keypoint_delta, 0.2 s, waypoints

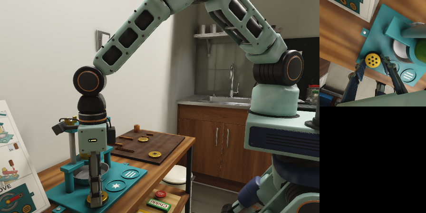R -158 298 451, 0 100 1, -27 -1 96, 50. Base. Camera 339, 0 17 99, 100 -1 0

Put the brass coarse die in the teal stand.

R500502500497500509502500491 B500500500
